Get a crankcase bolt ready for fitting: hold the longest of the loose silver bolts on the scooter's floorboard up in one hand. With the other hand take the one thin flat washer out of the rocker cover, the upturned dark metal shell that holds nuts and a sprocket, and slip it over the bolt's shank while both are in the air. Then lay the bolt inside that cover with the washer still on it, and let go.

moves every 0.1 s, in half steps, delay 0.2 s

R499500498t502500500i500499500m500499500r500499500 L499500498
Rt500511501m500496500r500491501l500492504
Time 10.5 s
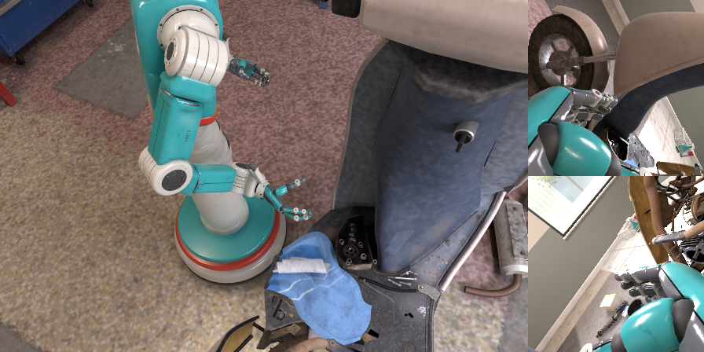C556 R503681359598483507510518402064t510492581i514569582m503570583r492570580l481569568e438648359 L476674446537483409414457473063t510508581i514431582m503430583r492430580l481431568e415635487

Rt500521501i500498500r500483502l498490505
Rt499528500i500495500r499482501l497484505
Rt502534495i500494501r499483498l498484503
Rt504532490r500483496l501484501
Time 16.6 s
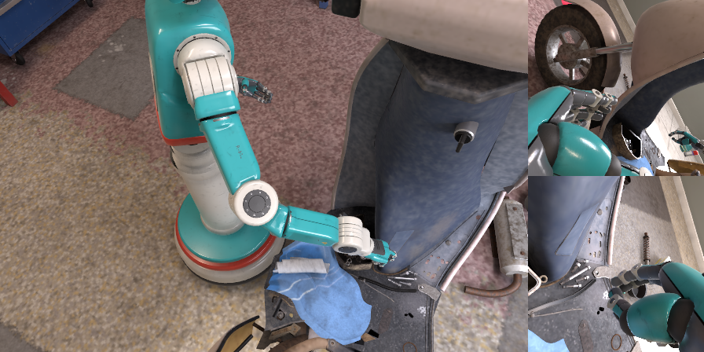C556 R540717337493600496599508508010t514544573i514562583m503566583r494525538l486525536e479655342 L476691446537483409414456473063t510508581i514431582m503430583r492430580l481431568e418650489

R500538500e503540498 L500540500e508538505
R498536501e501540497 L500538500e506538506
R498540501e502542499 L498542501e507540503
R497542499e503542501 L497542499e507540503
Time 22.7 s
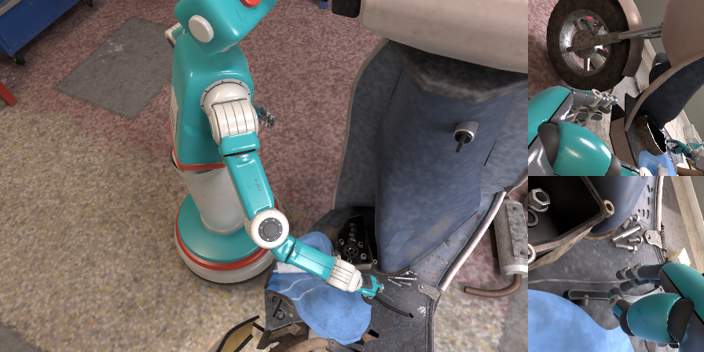C556 R537750331493600496599507507016t514544573i514571581m502567583r494525538l486525536e482683344 L476715446537483409414456473063t510508581i514431582m503430583r492430580l481431568e422674493

R539496527493500500500
R537500524494500499500
R530506521494502499500
R522510517
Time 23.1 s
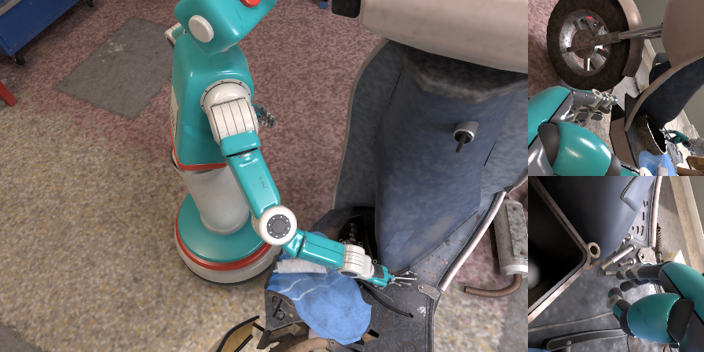C556 R545749336493599492600507506016t514544573i514571581m502567583r494525538l486525536e486683346 L476715446537483409414456473063t510508581i514431582m503430583r492430580l481431568e422674493

R514510510
R506506506
hold
hold
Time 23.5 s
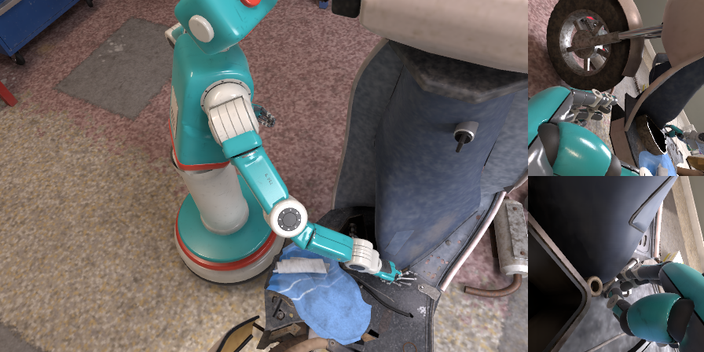C556 R549751338494599490600507505016t514544573i514571581m502567583r494525538l486525536e491685351 L476715446537483409414456473063t510508581i514431582m503430583r492430580l481431568e422674493

hold
R497500499498498501500
R498502501
R498506504498498504500
R497508502496498505500
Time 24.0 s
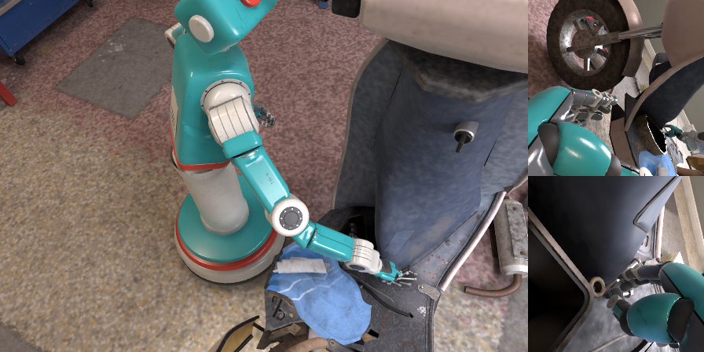C556 R549752338493599489600508506016t514544573i514571581m502567583r494525538l486525536e492685352 L476715446537483409414456473063t510508581i514431582m503430583r492430580l481431568e422674493

R493504500495500503500
R486500500
R478498500
R473498503i500497502m501500500
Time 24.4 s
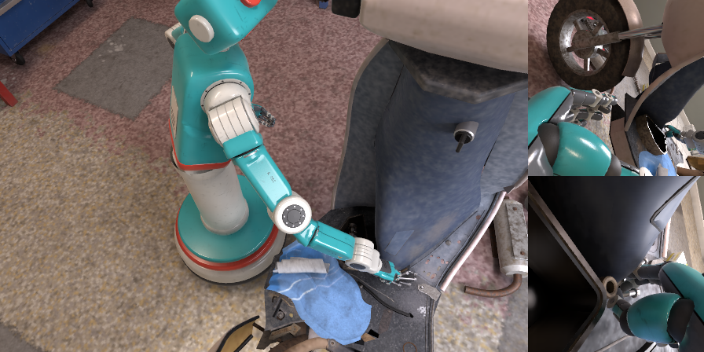C556 R549753339491599486599510506016t514544573i514572581m502567583r494525538l486525536e494685353 L476715446537483409414456473063t510508581i514431582m503430583r492430580l481431568e422674493

R472498504500498500500i499494502
R471498502500494500500i499493503m502500500
R472498501500492500500i499497501
R471498502500490500500i499503499m502502499
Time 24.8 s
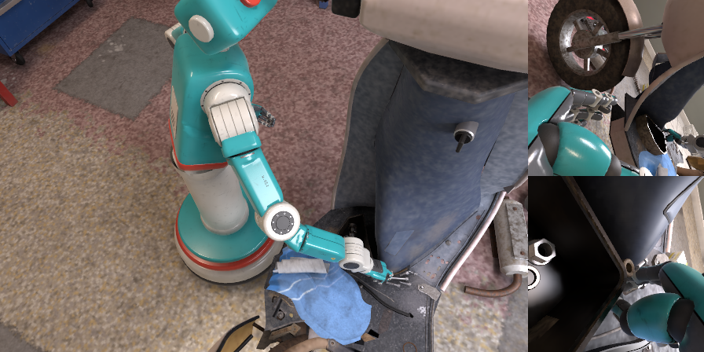C556 R543753339491599486599510507014t514544573i514568583m503567583r494525538l486525536e487686349 L476715446537483409414456473063t510508581i514431582m503430583r492430580l481431568e422674493

R471500499501488502500i498507497m501503499
R471498499501486502500i498509496
R474498500500486500500i498510495
R477498498500488500500m500499501
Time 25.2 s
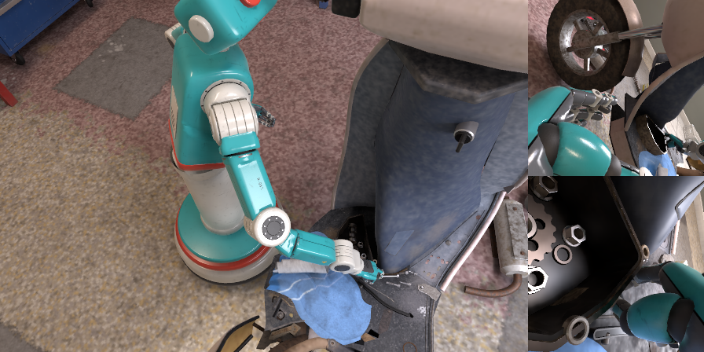C556 R538753339492599486598511515017t514544573i514572581m503569582r494525538l486525536e482685345 L476715446537483409414456473063t510508581i514431582m503430583r492430580l481431568e422674493

R482498497500490500500i499500500m500497502
R488498496500492500500i501494503m499498501
R492500498i501493504
R497498499500498500500i501495502
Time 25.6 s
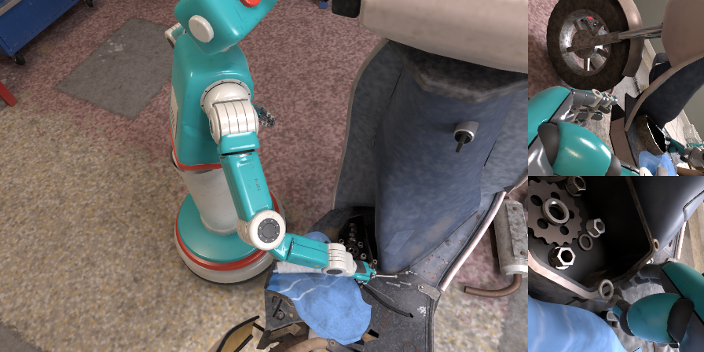C556 R533753339493599485597511524019t514544573i512578578m503568583r494525538l486525536e479682342 L476715446537483409414456473063t510508581i514431582m503430583r492430580l481431568e422674493

Ri501497502m500499500
Ri501497501m500499499
Ri501498501
Ri500499500
Ri499497501m500501501
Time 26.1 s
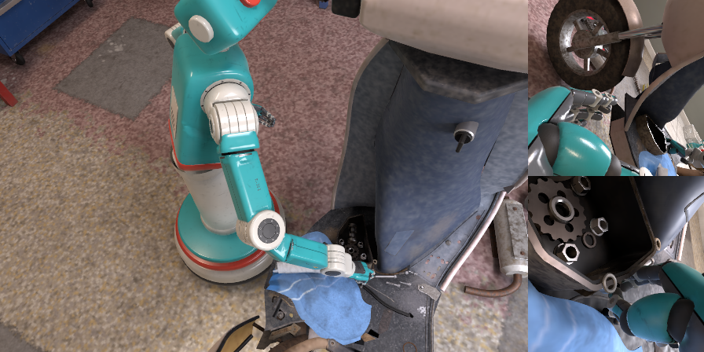C556 R533753338493599485596511525015t514544573i514571582m502567583r494525538l486525536e479682342 L476715446537483409414456473063t510508581i514431582m503430583r492430580l481431568e422674493

Rm500501501
hold
Ri499502499m501501500
R498500501i499506498m502501500
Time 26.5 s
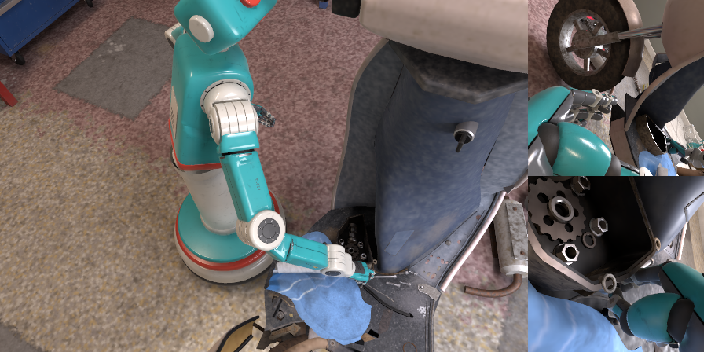C556 R533753338493599485596511525013t514544573i514567583m502567583r494525538l486525536e479682342 L476715446537483409414456473063t510508581i514431582m503430583r492430580l481431568e422674493

Ri499508497m503501499
hold
Ri500506497
Ri500497501m499500500
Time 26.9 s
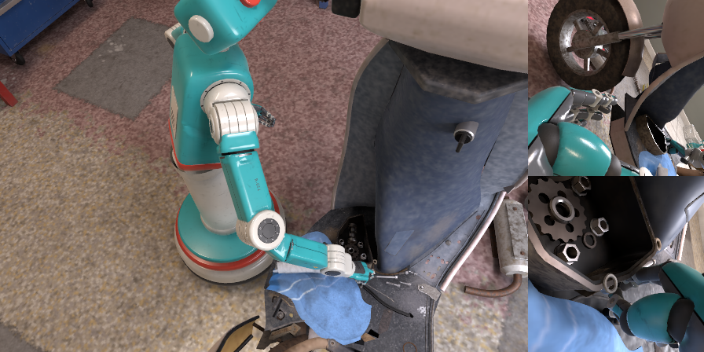C556 R533753338493599485596511525016t514544573i514570582m503568583r494525538l486525536e479682342 L476715446537483409414456473063t510508581i514431582m503430583r492430580l481431568e422674493

Ri501495502
Ri500495502m498499501
hold
Ri500499500
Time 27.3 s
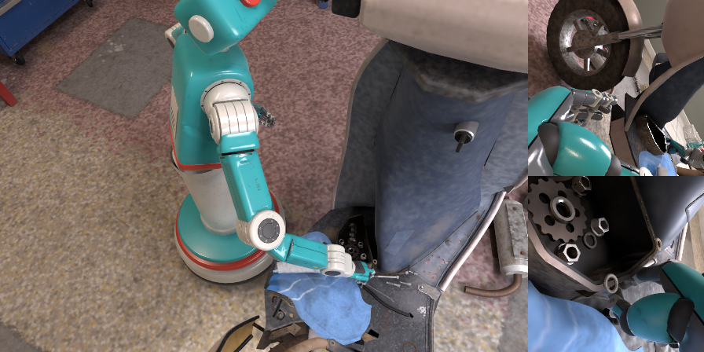C556 R533753338493599485596511525015t514544573i513569582m504568582r494525538l486525536e479682342 L476715446537483409414456473063t510508581i514431582m503430583r492430580l481431568e422674493

R497496499
R499490498
R504488500502500499500
R512492500506502501500
R519496500507504503500e527496504
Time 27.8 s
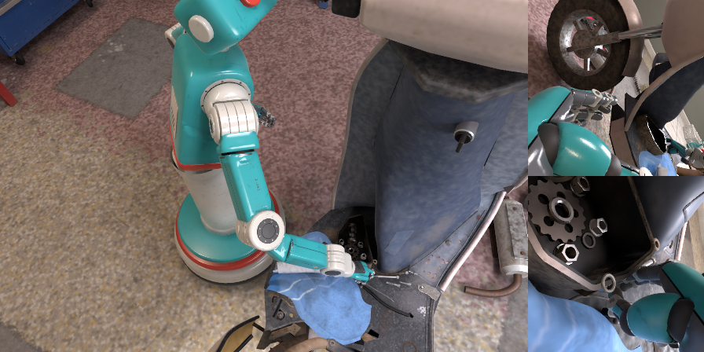C556 R533753338493599485596511525014t514544573i514567583m503567583r494525538l486525536e479682341 L476715446537483409414456473063t510508581i514431582m503430583r492430580l481431568e422674493

R521498499508504502500
R516498499507502500500
R508502502
R503504501
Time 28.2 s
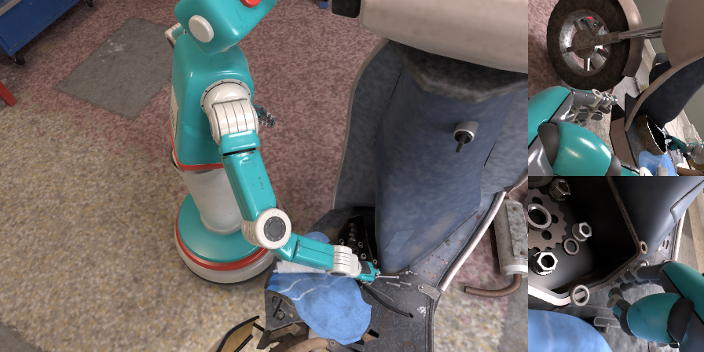C556 R537752338492599489597511523014t514544573i514567583m503567583r494525538l486525536e483681342 L476715446537483409414456473063t510508581i514431582m503430583r492430580l481431568e422674493

R498506501
R494504499500498500500
R489502498500494500500
R483500496500490500500i500496502
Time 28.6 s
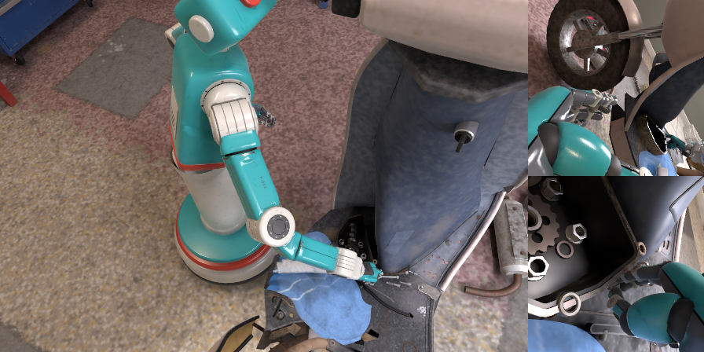C556 R538753338492599491597510524014t514544573i514567582m503567583r494525538l486525536e484682344 L476715446537483409414456473063t510508581i514431582m503430583r492430580l481431568e422674493

R482500497500486500500i500492503
R483500496500486500500m501500499
R489500498500490500500i499493502m502501499
R493498500500494500500i498499500m503502499
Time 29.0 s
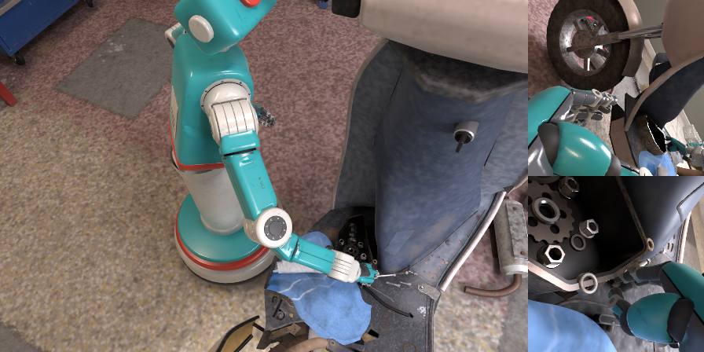C556 R535753338492599491595510530013t514544573i514566583m502567583r494525538l486525536e482682343 L476715446537483409414456473063t510508581i514431582m503430583r492430580l481431568e422674493

R496498500i497504499m504504499
Ri496507497m505506499
Ri495508497m505506500
Ri495507497m505505501
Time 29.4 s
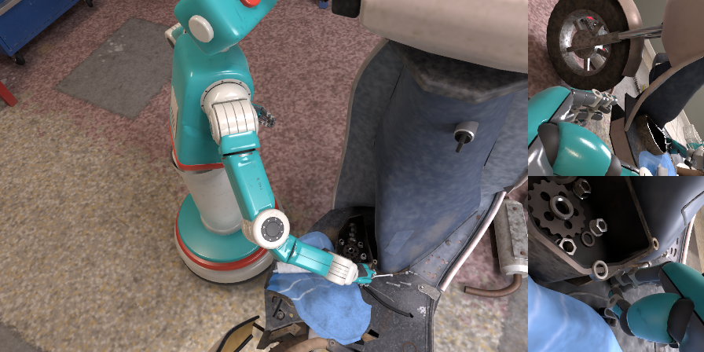C556 R534753337493599491593510535012t514544573i514565584m502567582r494525538l486525536e481682343 L476715446537483409414456473063t510508581i514431582m503430583r492430580l481431568e422674493

Ri495507496m504502501
Ri497503498m504498502
Rm503496501
Ri499501499m503497501
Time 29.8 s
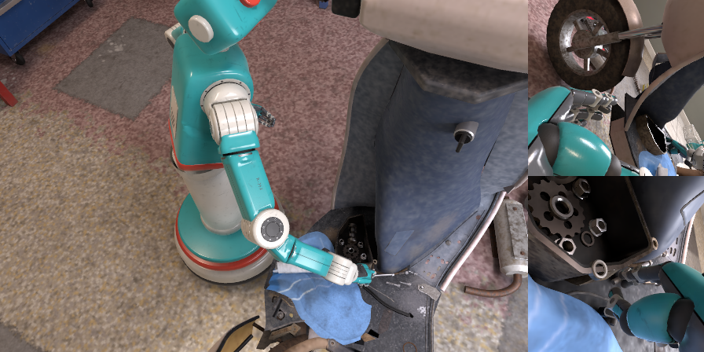C556 R534753337493599491593510535019t514544573i511574580m504571583r494525538l486525536e481682343 L476715446537483409414456473063t510508581i514431582m503430583r492430580l481431568e422674493

Rm503499500
hold
R497498499m503501500
R497494499
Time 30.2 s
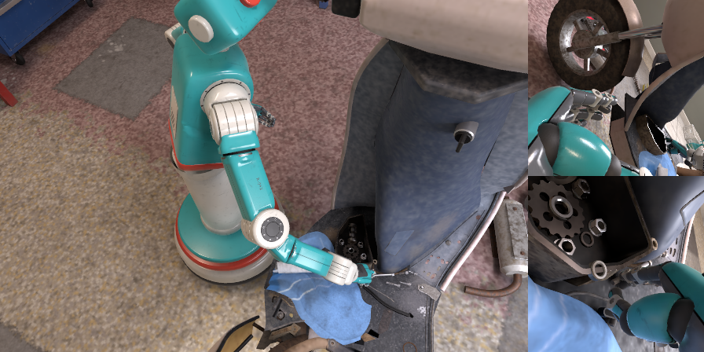C556 R534753337493599491593510535017t514544573i511573580m504569584r494525538l486525536e481682343 L476715446537483409414456473063t510508581i514431582m503430583r492430580l481431568e422674493

R501488502i499501499
R502484503i498503498m502496501
R502486503i498503498
R502490503
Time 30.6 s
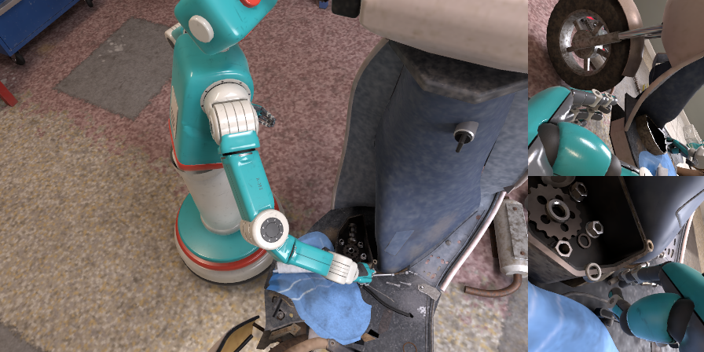C556 R534751338493599491593510535017t514544573i512572581m505569584r494525538l486525536e481681342 L476715446537483409414456473063t510508581i514431582m503430583r492430580l481431568e422674493

hold
hold
hold
hold
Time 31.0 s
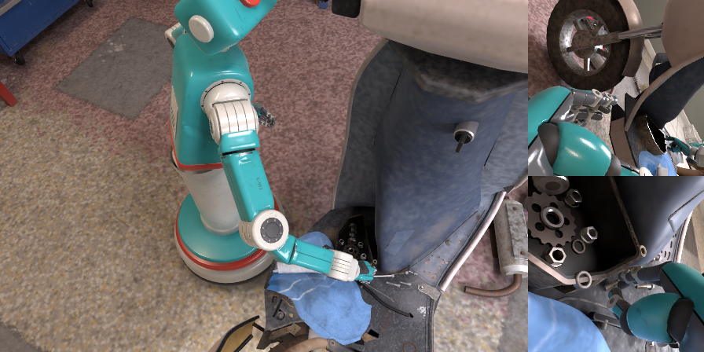C556 R534750338493599490593510535016t514544573i512572581m505568585r494525538l486525536e481680340 L476715446537483409414456473063t510508581i514431582m503430583r492430580l481431568e422674493

hold
hold
R499498498
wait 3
Rm499513496
Rm498518494
Rm498518493
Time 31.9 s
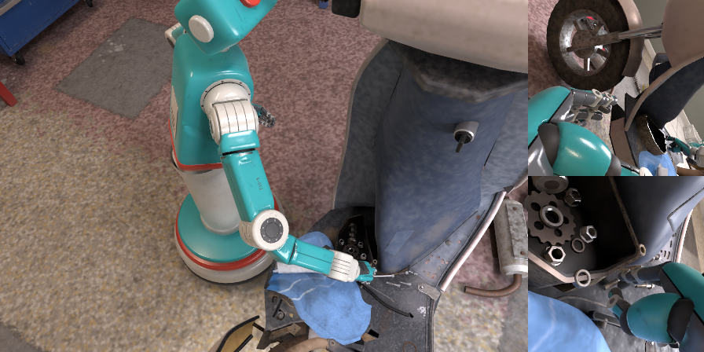C556 R534750338493599491593510535016t514544573i512572581m505568585r494525538l486525536e481680340 L476715446537483409414456473063t510508581i514431582m503430583r492430580l481431568e422674493

Rm499513493
Rm500509495
hold
hold
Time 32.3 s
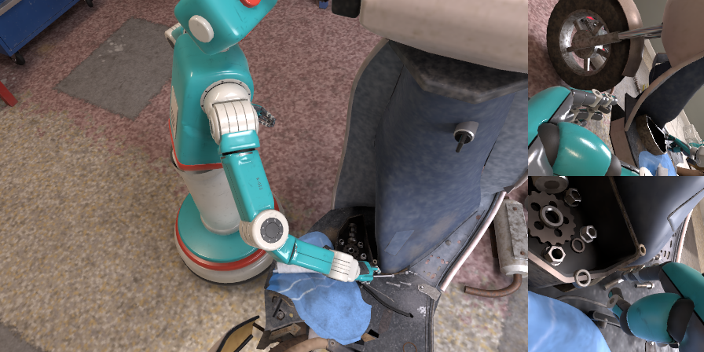C556 R534750338493599490593510535028t514544573i510574580m503588577r494525538l486525536e481680340 L476715446537483409414456473063t510508581i514431582m503430583r492430580l481431568e422674493

hold
hold
R497502502503502493500
R494506506509506487500
R491510508514510481500
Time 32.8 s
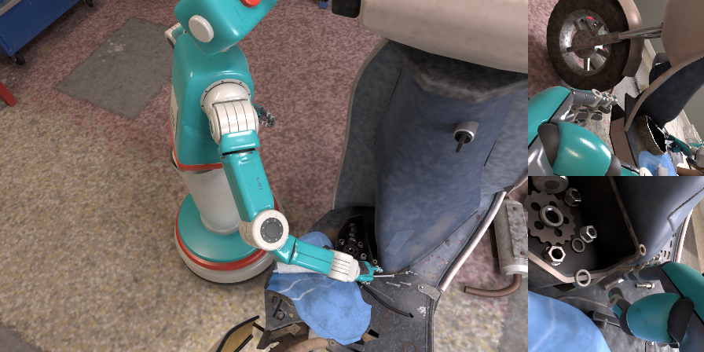C556 R534750338493599491593509535031t514544573i510575580m503594574r494525538l486525536e481680340 L476715446537483409414456473063t510508581i514431582m503430583r492430580l481431568e422674493

R488514508515510476500
R489512505513508480500
R493510504507506486500
R497508502505504492500
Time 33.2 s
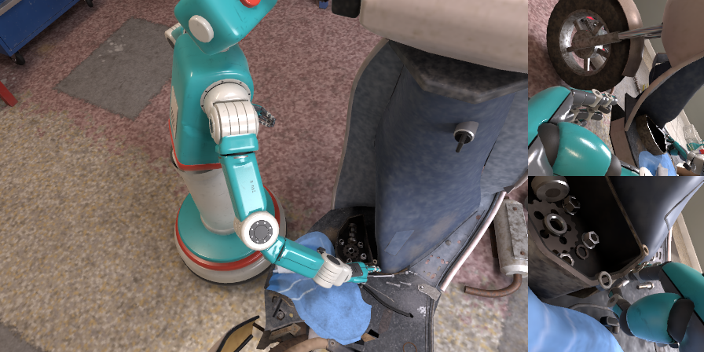C556 R533753339507600500596493529031t514544573i510575580m503594574r494525539l486525536e476685344 L476715446537483409414456473063t510508581i514431582m503430583r492430580l481431568e422674493

R498510501502502496500
R498510501501500497500
R499510498
R498504494498498501500
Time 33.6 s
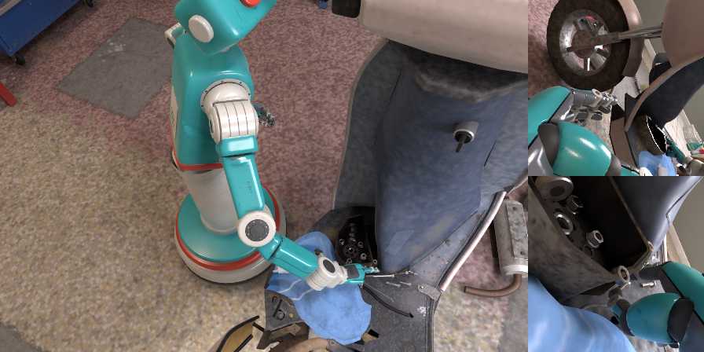C556 R533755340512599503596487526031t514544573i510575580m503594574r494525539l486525536e475688348 L476715446537483409414456473063t510508581i514431582m503430583r492430580l481431568e422674493

R499498491498494504500
R500496488497492507500
R500496488498490508500
R501494490498490508500
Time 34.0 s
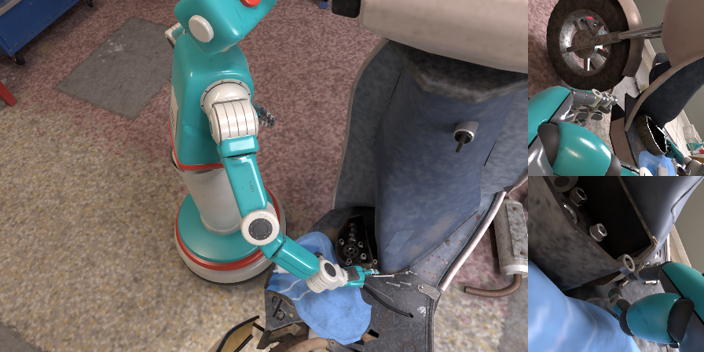C556 R533756339511599503595489529031t514544573i510575580m503594574r494525539l486525536e477689349 L476715446537483409414456473063t510508581i514431582m503430583r492430580l481431568e422674493

R501494490498490508500
R502496492497492507500
R500496496498494504500
hold
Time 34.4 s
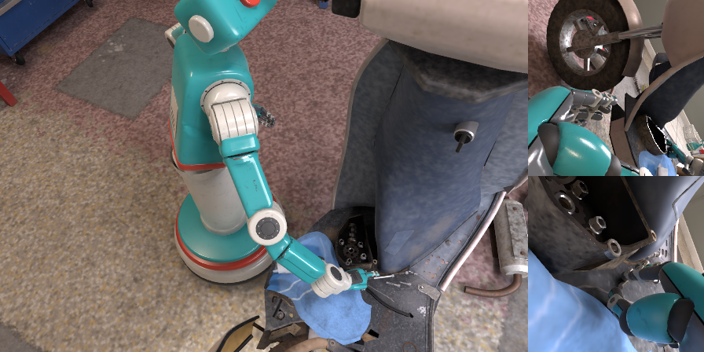C556 R533755336505600502593495536031t514544573i510575580m503594574r494525539l486525536e481687348 L476715446537483409414456473063t510508581i514431582m503430583r492430580l481431568e422674493

hold
hold
R500498500496498505500
R502496499491496508500
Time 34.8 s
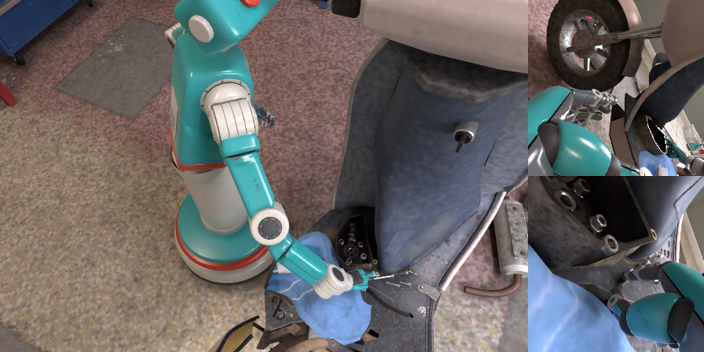C556 R533755336503600501593496538031t514544573i510575580m503594574r494525539l486525536e483687348 L476715446537483409414456473063t510508581i514431582m503430583r492430580l481431568e422674493

R502494499487494509500
R501492497485494510500
R502494492485490507500
R502496489487488501500
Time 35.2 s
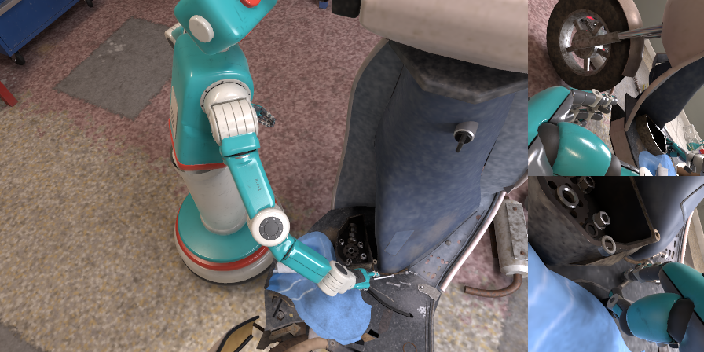C556 R533754335498600494591504541031t514544573i510575580m503594574r494525538l486525536e482685347 L476715446537483409414456473063t510508581i514431582m503430583r492430580l481431568e422674493

R501496487488488500500
R501496487490488499500
R503498486491486496500
R503498486491486496500
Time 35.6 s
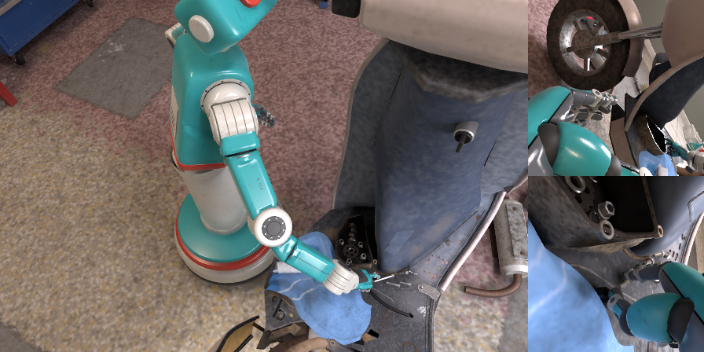C556 R534754333497599484587511547031t514544573i510575580m503594574r494525538l486525536e483684345 L476715446537483409414456473063t510508581i514431582m503430583r492430580l481431568e422674493

R503498486491488496500
R504496488492490498500
R500486496497500499500
R494474506506512501500
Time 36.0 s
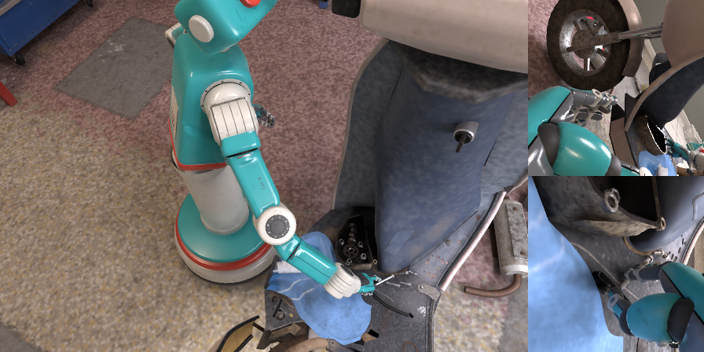C556 R535754329501597478583512555031t514544573i510575580m503594574r494525538l486525536e486684346 L476715446537483409414456473063t510508581i514431582m503430583r492430580l481431568e422674493

R493470514511524502500
R495474515512530504500
R498480511509526504500e493476478
R497486507507516503500
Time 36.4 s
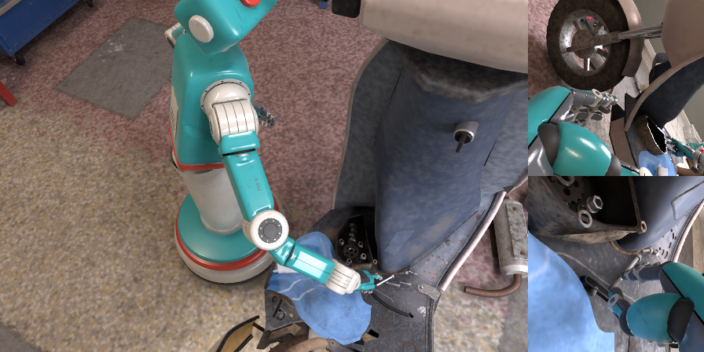C556 R534749331497598482588511546031t514544573i510575580m503594574r494525538l486525536e481681342 L476715446537483409414456473063t510508581i514431582m503430583r492430580l481431568e422674493

R498492504504508500500
hold
hold
hold
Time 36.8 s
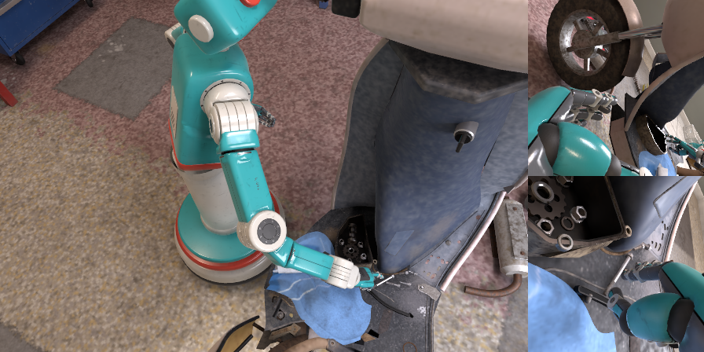C556 R534747332494599486592510537031t514544573i510575580m503594574r494525538l486525536e480678339 L476715446537483409414456473063t510508581i514431582m503430583r492430580l481431568e422674493

Rt499495503i500500499m499496503
Rt498480508i500498500m499471509r500500501
Rt497464509i500496500m500443495l500500501
Rt497457504i500497500m502445474r500501503
Rm502468470r499502504l500501502
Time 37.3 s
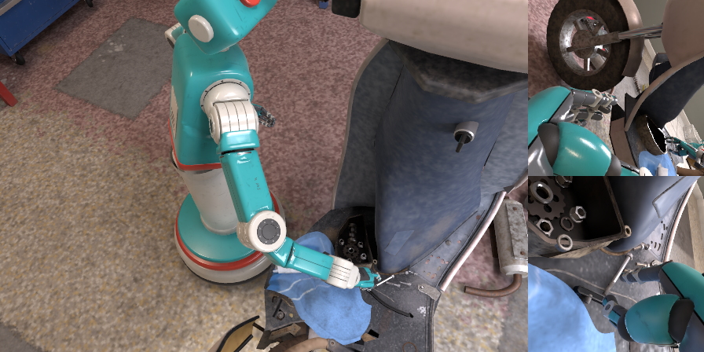C556 R534747332494599487592510537031t513532579i510572581m502574582r494525539l486525536e480678339 L476715446537483409414456473063t510508581i514431582m503430583r492430580l481431568e422674493

Rt499481497l500501502
Rr500501502
Rm500499496
R498498501500502500500t500501499i500497498m500500496
